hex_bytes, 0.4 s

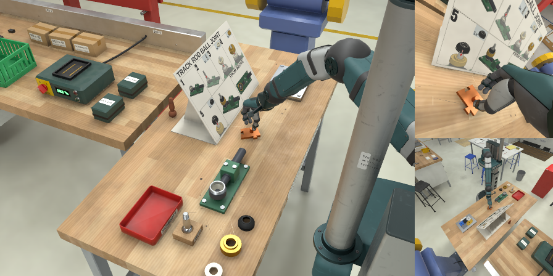R 119 911 1082, 0 100 0, -42 0 91, 25, tips 15 27 124, 24 67 126, 7 67 125. Base. Camera 961, -3 67 74, 100 4 0

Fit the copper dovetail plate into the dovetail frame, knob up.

7FE8088FC800800800DA37FF8418008007B28008007BF800800800800
